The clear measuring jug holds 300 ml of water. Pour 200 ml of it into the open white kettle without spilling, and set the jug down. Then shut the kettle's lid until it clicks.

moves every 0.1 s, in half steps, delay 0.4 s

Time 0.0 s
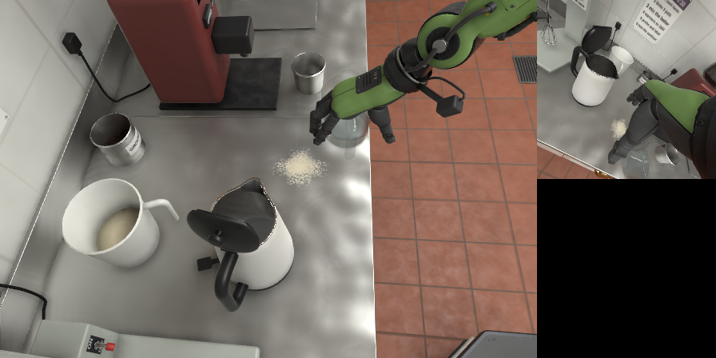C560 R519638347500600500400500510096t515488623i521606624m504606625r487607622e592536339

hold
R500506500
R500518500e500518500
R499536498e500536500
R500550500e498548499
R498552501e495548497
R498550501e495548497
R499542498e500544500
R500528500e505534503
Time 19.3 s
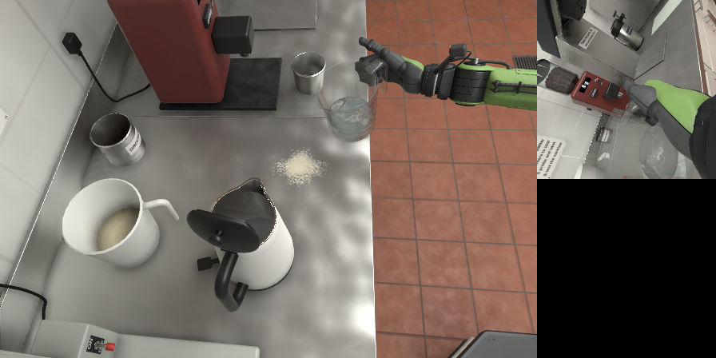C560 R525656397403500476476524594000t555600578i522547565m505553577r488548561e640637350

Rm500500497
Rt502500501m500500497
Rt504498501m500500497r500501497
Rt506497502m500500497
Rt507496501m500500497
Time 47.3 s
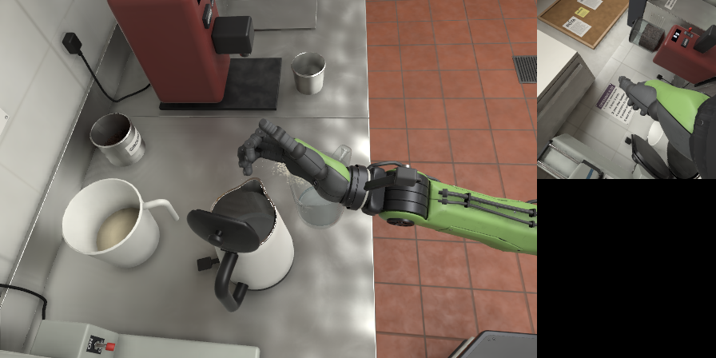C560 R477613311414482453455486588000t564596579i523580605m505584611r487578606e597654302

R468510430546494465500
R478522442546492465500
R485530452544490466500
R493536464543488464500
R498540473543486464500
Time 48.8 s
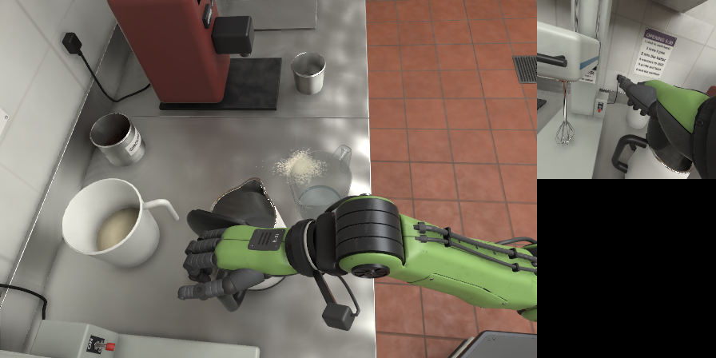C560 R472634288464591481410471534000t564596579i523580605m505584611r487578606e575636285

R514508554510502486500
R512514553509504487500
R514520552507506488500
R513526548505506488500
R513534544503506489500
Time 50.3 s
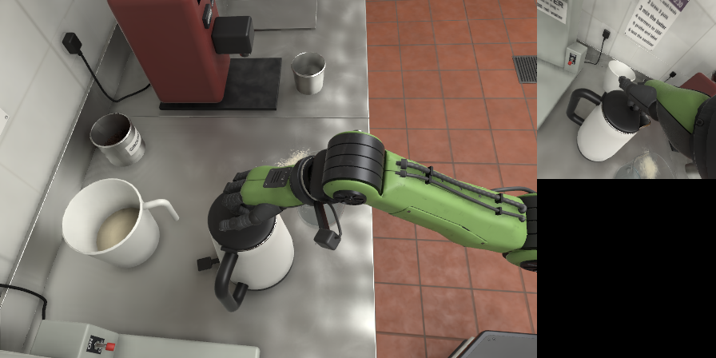C560 R482647315489599499407490535000t564596579i523580605m505584610r487578606e575633300

R501492502
R504472505m499501502
R516444510502502499500
R533426513502504499500m500500499
R551426518504504499500
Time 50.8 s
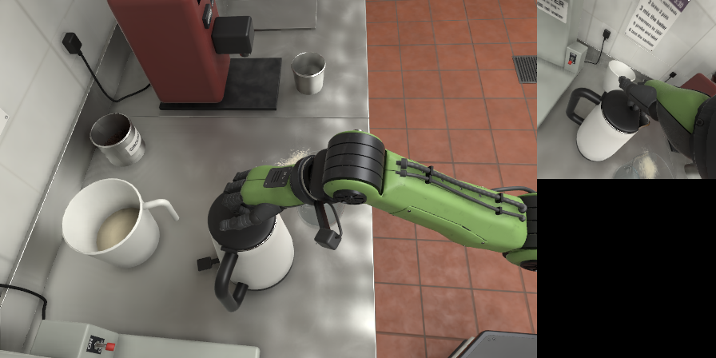C560 R482646316490599499407491536000t564596579i523580605m505584611r487578606e575633300

R560440519506504498500
R553462517505504496500
R539476511
R521490506501502498500
hold
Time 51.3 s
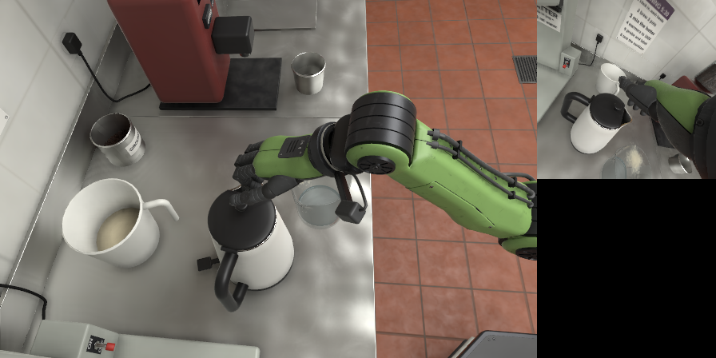C560 R492630320490599502408490538000t564596579i523580605m505584611r487578606e575631304

hold
hold
hold
hold
hold
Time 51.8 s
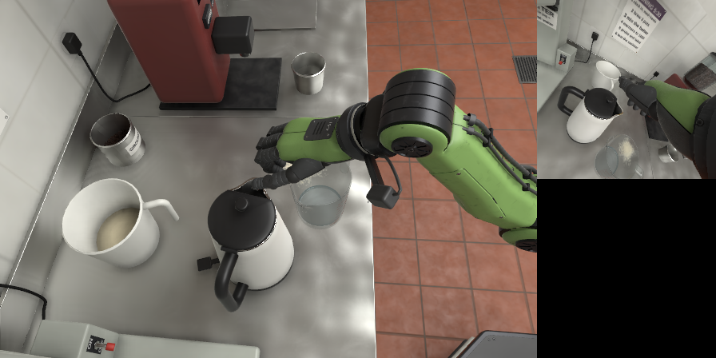C560 R497627322491600504409491540000t564596579i523580605m505584611r487578606e576632306

hold
hold
R502500499
hold
hold
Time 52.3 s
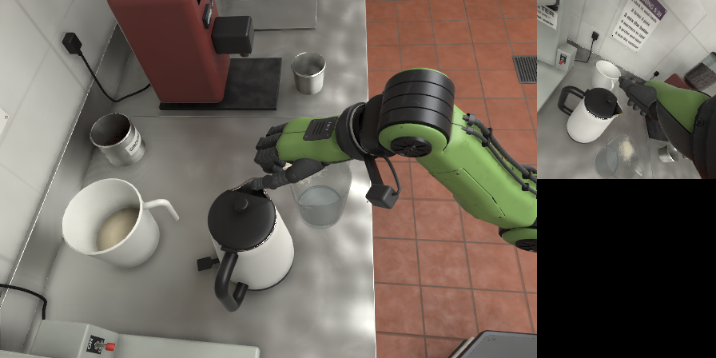C560 R497627322492600504409491540000t564596579i523580605m505584611r487578606e576631306

hold
hold
hold
hold
hold
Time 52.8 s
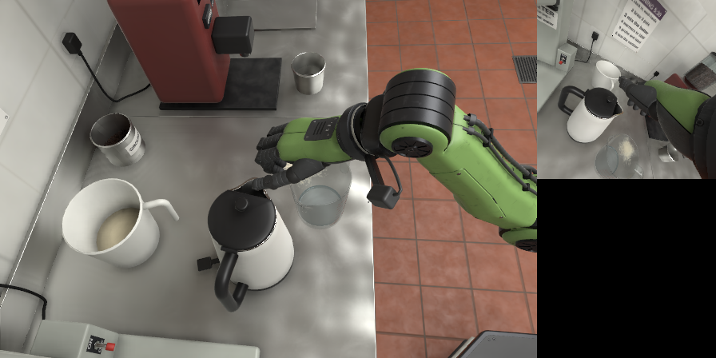C560 R497627322491600504409491540000t564596579i523580605m505584611r487578606e576632306

hold
hold
hold
hold
hold
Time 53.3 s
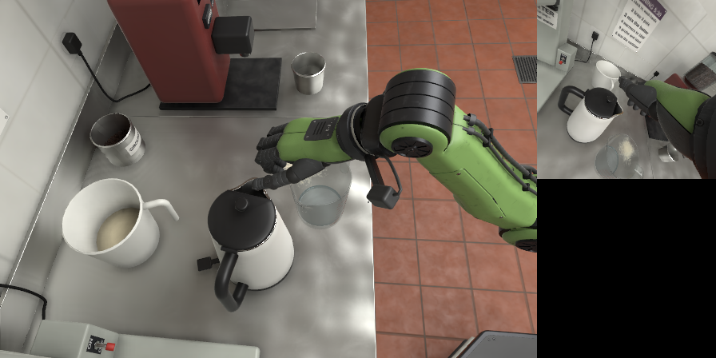C560 R497627322492600504409491540000t564596579i523580605m505584611r487578606e576632306

done
